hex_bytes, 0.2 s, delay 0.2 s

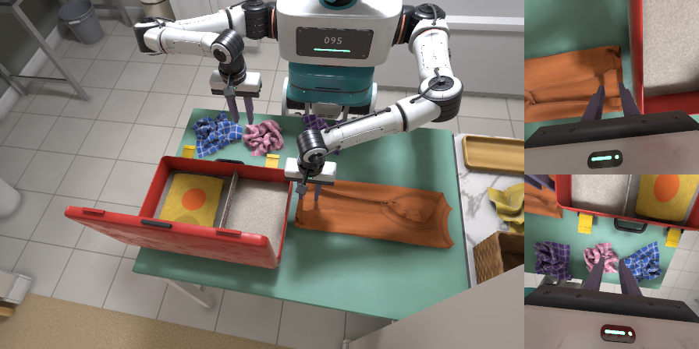R -128 761 644, 0 100 0, -98 0 19, 33. L 56 891 442, 0 100 1, -98 0 18, 33. Base. Camera 932, -8 86 50, 100 9 0

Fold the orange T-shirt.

800800800800800800BE1829813890800800800BD2800800800
